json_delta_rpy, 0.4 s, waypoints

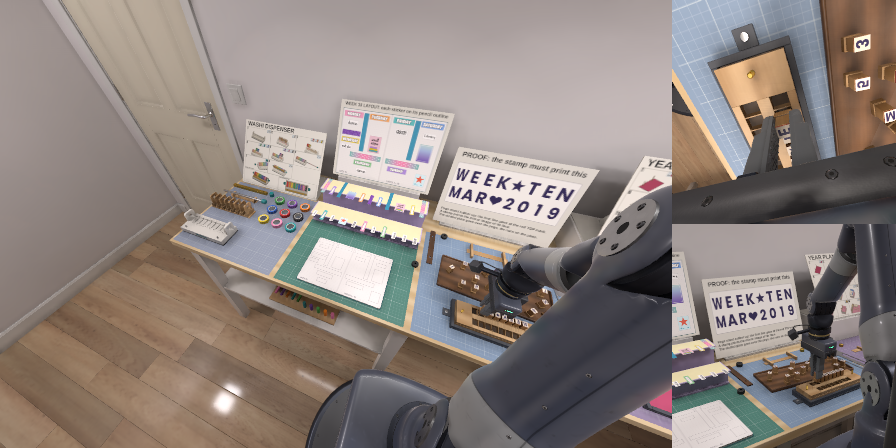R 416 -124 60, 1 0 -100, 100 -2 1, 14. Base. Camera 16 181 686, 65 24 -72, 35 -94 0

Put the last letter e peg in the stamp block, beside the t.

{"arm": {"position": {"x": 0.3, "y": -1.4, "z": -9.8}, "grip": 0.00}, "base": {"forward": 0.0, "left": 0.2, "turn_left": 0.0}}
